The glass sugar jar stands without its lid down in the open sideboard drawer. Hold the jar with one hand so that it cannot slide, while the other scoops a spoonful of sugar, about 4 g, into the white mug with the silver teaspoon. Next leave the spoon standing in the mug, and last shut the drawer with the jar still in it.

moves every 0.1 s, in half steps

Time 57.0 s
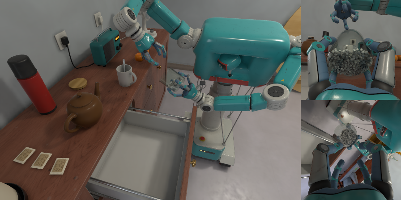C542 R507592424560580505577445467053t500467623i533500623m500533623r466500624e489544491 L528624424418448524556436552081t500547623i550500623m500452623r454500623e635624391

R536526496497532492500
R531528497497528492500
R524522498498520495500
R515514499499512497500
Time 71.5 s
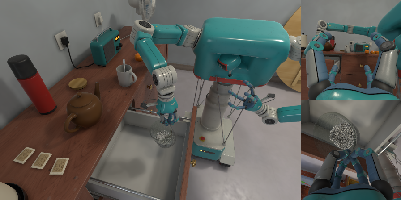C542 R515635365508599489557504582000t500490624i508500617m500500619r492500617e489569438 L602629406418448524556436552111t500563623i562500623m500438623r438500623e699612372

R493544457486470514500t502529477i484496489
R493544457486472514500t502529477i484496489
R493544457485470516500t502530477i484495489
R493540457486472514500t502530477i484495489
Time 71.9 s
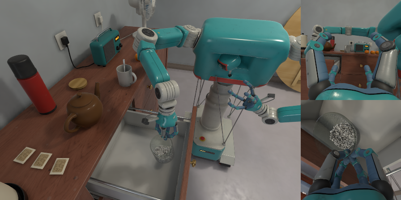C542 R513646354501598481535517592000t500490624i508500617m500500619r492500617e492575431 L602629406418448524556436552111t500563623i562500623m500438623r438500623e699612372

R493538461487474512500t502530477i484495489
R493532467487476512500t502530476i484495489e513518482
R497524475489480511500t502530477i484495489
R496514481493488508500t502530477i484494489
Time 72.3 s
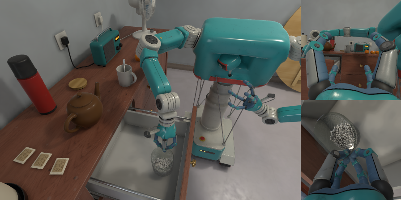C542 R511654346497596473517527595000t500490624i508500617m500500619r492500617e495580427 L602629406418448524556436552111t500563623i562500623m500438623r438500623e699612372

R498510489494492504500t502530476i484494489
R498502493t501529477i483500488
Rt502530476i484500489
Rt502530476
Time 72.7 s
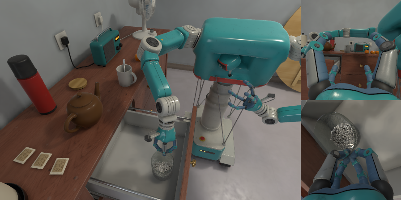C542 R511656344496596471513529595000t500490624i508500617m500500619r492500617e496582426 L602629406418448524556436552111t500563623i562500623m500438623r438500623e699612372

Rt501529477i483500488
R501494503t502530476i484500489
Rt502530476
Rt502530476
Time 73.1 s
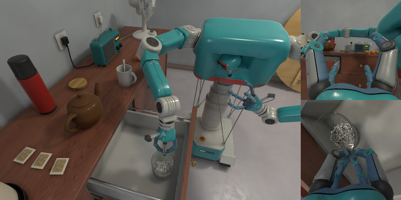C542 R511656345496596471513529595000t500490624i508500617m500500619r492500617e496582426 L602629406418448524556436552111t500563623i562500623m500438623r438500623e699612372

Rt502530476
Rt502530476
R502504501t502530476
R507520498497498503500t502530476
